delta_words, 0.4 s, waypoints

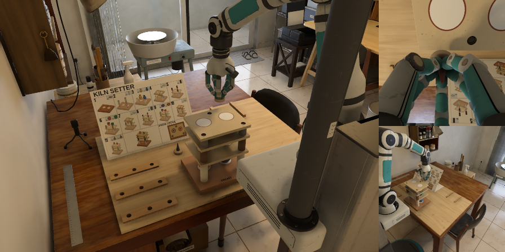R 95 545 996, 0 100 1, -86 0 51, 7, tips 0 -11 146, 10 -3 146, 7 10 146, -7 10 145, -11 -4 145. Base. Camera 860, -2 57 82, 100 4 0

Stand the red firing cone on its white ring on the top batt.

R left 66 up 41 near 100 tipaway 0 close 7t500513492i478505484m488483487r512486488l516506489 B500500500
